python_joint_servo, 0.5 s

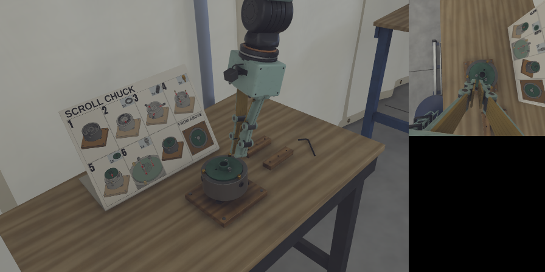R joints 65 32 126 41 17 90, 366 -563 1027, 24 -5 -97, -24 -97 -1, 8. Torso joints 223. Camera 922 -4 1597, -52 -65 -56, -75 66 -8
arm.servo_j([1.134, 0.565, 2.196, 0.719, 0.299, 1.574])
arm.gripper.move(0.008)
torso.move(0.223)

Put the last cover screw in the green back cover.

arm.servo_j([1.062, 0.599, 2.116, 0.624, 0.249, 1.979])
arm.gripper.move(0.000)
